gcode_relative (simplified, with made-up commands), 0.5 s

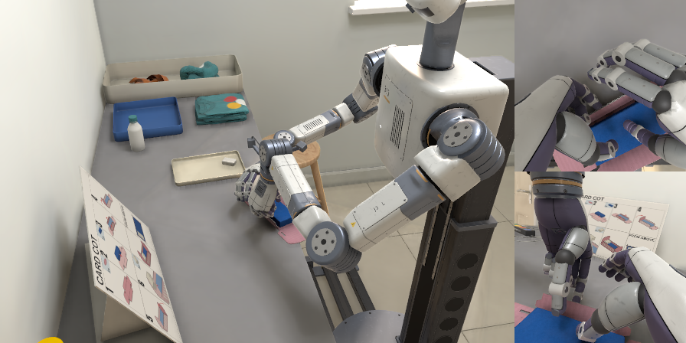R 432 -170 62, 19 69 -70, 79 32 52, 81, tips 18 0 123, 21 96 126, 4 96 125, -13 97 121, -28 97 106. L 402 -143 51, -43 -37 -83, -78 -32 54, 30, tips 16 -16 124, 15 -80 125, 6 -44 74, -10 -40 66, -22 -39 59. Base. Camera 601 970 917, -12 -83 -55, -99 16 -2

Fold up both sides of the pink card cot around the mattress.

T1 G91 G1 X0.0 Y0.0 Z0.0 A0.0 B0.0 C0.0 S94.0
T1 M100 (thumb) 1.1 -0.4 -0.4
T2 G91 G1 X-2.3 Y-1.9 Z-10.2 A7.4 B-17.2 C-0.2 S28.3
T2 M100 (thumb) -0.9 1.6 0.1
T2 M100 (index) -0.9 -3.3 0.2
T2 M100 (middle) -0.2 -0.1 -1.0
T2 M100 (ring) 0.5 0.2 -1.2
T2 M100 (little) 0.2 -0.1 -0.4
